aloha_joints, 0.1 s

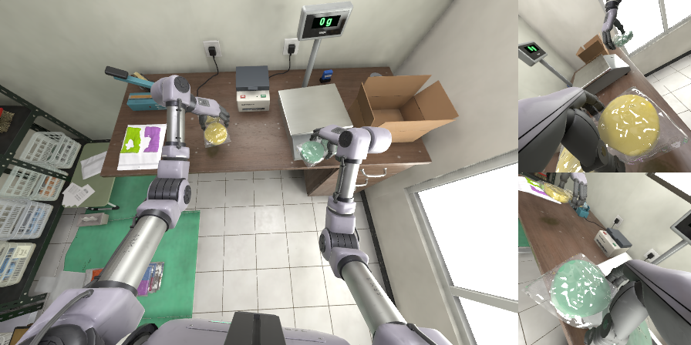R joints 26 1 100 23 -93 -28, 580 -213 913, 2 2 -100, 81 59 2, 72, tips 16 0 124, 24 87 125, 5 88 126, -14 84 122, -36 83 109. L joints 48 6 65 42 -97 -62, 646 219 918, 1 -3 -100, -35 93 -4, 74, tips 15 2 124, 24 -87 125, 5 -87 125, -14 -83 122, -36 -83 109. Torso joints 437. Base. Camera 216 4 1525, 36 3 -93, 8 -100 0
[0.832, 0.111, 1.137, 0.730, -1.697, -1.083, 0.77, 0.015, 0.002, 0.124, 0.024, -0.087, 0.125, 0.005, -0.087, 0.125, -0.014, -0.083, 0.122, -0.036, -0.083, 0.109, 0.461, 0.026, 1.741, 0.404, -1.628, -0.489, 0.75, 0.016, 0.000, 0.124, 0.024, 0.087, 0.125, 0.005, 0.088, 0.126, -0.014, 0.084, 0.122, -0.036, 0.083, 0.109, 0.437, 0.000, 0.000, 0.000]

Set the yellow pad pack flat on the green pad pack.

[0.832, 0.113, 1.137, 0.732, -1.698, -1.084, 0.61, 0.015, -0.005, 0.124, 0.024, -0.084, 0.126, 0.005, -0.087, 0.125, -0.014, -0.081, 0.122, -0.035, -0.082, 0.109, 0.461, 0.023, 1.742, 0.401, -1.628, -0.489, 0.60, 0.015, 0.004, 0.124, 0.024, 0.084, 0.125, 0.005, 0.087, 0.125, -0.014, 0.081, 0.122, -0.036, 0.081, 0.109, 0.437, 0.001, 0.022, 0.039]
